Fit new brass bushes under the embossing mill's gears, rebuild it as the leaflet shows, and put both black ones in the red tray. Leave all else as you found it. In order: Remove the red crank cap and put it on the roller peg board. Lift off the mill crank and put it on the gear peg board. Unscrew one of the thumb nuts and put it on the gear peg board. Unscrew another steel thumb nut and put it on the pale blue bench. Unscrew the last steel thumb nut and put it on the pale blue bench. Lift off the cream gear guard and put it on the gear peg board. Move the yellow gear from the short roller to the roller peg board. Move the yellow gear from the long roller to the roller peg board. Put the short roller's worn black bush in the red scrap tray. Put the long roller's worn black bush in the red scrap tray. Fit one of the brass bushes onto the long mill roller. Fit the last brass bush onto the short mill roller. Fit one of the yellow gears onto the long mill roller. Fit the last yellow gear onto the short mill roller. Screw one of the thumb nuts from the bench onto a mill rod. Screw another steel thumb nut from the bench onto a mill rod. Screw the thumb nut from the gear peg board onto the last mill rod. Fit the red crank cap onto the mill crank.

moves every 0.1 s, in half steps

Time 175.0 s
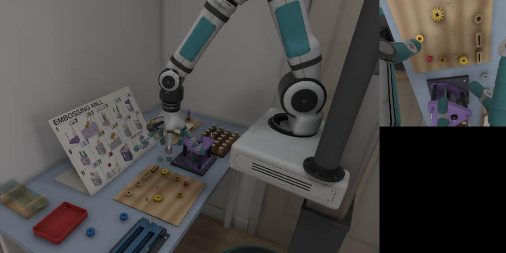C528 R488630455500600499501501600088t500442647i612463630m529540647r471540647l389464631e548486442

R535482567500508500500t500508500m493490492r507490492
R535486567500508500500t500510500m493491489r507491489
R536490569502506500500t500511498m494492489r506492489
R536492569502506500500t500511494m494492493r506492493
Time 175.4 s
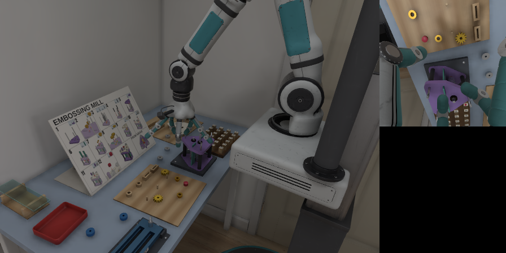C528 R495627470500600499507501600060t500454646i612463630m520528636r480528636l389464631e554484446

R536494569502506500500t500511490m494492497r506492497
R536496569502506500500t500510488m495493499r505493499
R536500569502506500500t500510492
R533506568500506500500t500510496
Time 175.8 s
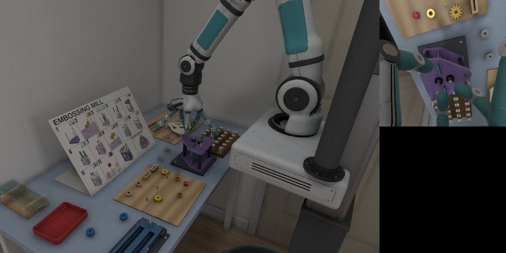C528 R503627485500600500511500599037t500468634i612463630m514519633r486519633l389464631e556484451

R532514560500506500500t500508499
R527520551502504500500t500498502
R519526536502502500500t500495501i499500501m498498499r502497499l500500499
R514530521502502500500t500503499i500500499m501500500r499500500l498499498
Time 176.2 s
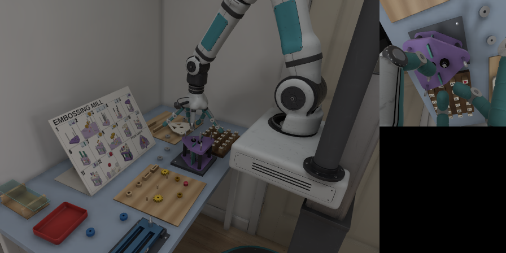C528 R508631496500600499514501599033t500471634i612463630m513518632r487518632l389464631e554487458

R507524511m501500500r499500500
R503516503i502500498
R502506501500502500500i502499498r500501500l499500499
Ri502499498
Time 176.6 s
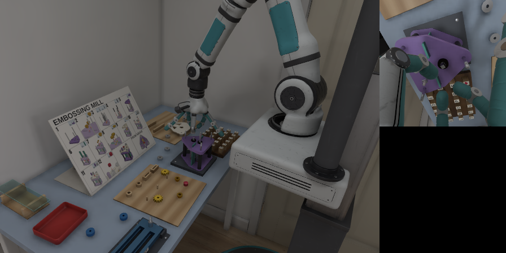C528 R509636498500600500515500599030t500477632i610464632m514518632r486518632l387463629e552488460

Ri504499496
hold
R502500500
R502512500
R502528500
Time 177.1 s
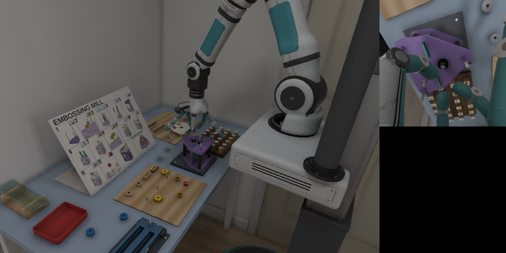C528 R509637497500600500516500599030t500477632i610464631m514518632r486519632l388463630e551489461

R502542500
R502550500
R502542500
R504528499
